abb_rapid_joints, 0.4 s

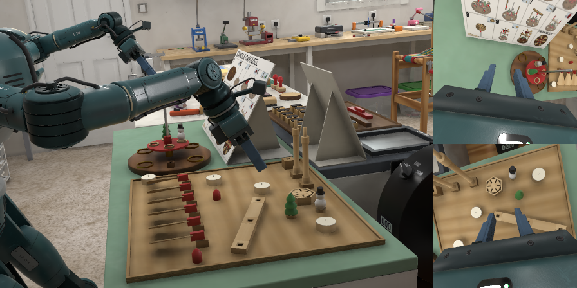R joints 83 45 -83 86 -113 70 43, 620 -253 121, 47 1 -88, 1 -100 -1, 40. L joints 101 94 -86 119 -85 68 22, 430 379 225, 54 -24 -81, -13 -97 20, 38. Torso joints 404. Base. Camera 429 -1167 450, 12 95 -29, 99 -14 -8
T_ROB_R: MoveAbsJ [83.3,45.2,-82.9,86.2,-113.4,70.5,42.8], vmax, fine, tool0;
T_ROB_R: g_MoveTo 39.6;
T_ROB_L: MoveAbsJ [101.5,93.9,-86.2,119.4,-84.6,67.7,22.2], vmax, fine, tool0;
T_ROB_L: g_MoveTo 38.2;
Set_torso [404.3];
Set_base [0.0,0.0,0.0];

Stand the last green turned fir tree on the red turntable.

T_ROB_R: MoveAbsJ [80.7,43.5,-82.4,73.4,-111.4,64.8,33.0], vmax, fine, tool0;
T_ROB_L: MoveAbsJ [101.5,93.9,-86.2,119.4,-84.6,67.6,22.2], vmax, fine, tool0;
